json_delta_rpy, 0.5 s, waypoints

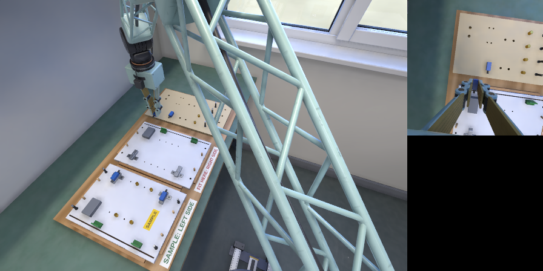R 595 707 106, 2 1 -100, 0 -100 -1, 15. Camera 50 238 750, 59 24 -78, 38 -93 0

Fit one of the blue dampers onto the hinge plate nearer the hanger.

{"arm": {"position": {"x": -172.9, "y": -7.2, "z": 0.8}, "rotation": {"roll": -0.7, "pitch": 0.8, "yaw": 0.0}, "grip": 0.00}}
